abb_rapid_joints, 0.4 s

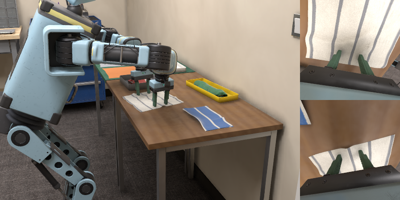R joints 115 26 -105 97 -92 68 -30, 488 -75 795, -2 12 -99, -98 -20 0, 52. L joints 104 36 -94 109 -104 75 -4, 458 112 795, 3 -12 -99, -98 -19 0, 52. Torso joints 387. Base. Camera -32 -1584 1381, 28 90 -34, 95 -30 -1
T_ROB_R: MoveAbsJ [114.6,25.9,-105.3,97.4,-92.1,67.7,-29.8], vmax, fine, tool0;
T_ROB_R: g_MoveTo 52.3;
T_ROB_L: MoveAbsJ [104.4,35.9,-93.7,109.5,-104.3,75.5,-4.3], vmax, fine, tool0;
T_ROB_L: g_MoveTo 52.3;
Set_torso [387.5];
Set_base [0.0,0.0,0.0];

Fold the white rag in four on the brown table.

T_ROB_R: MoveAbsJ [114.3,25.8,-105.5,97.2,-92.4,67.4,-29.3], vmax, fine, tool0;
T_ROB_R: g_MoveTo 43.8;
T_ROB_L: MoveAbsJ [104.1,35.8,-93.9,109.2,-104.7,75.1,-4.4], vmax, fine, tool0;
T_ROB_L: g_MoveTo 43.1;
Set_base [0.0,0.1,0.0];
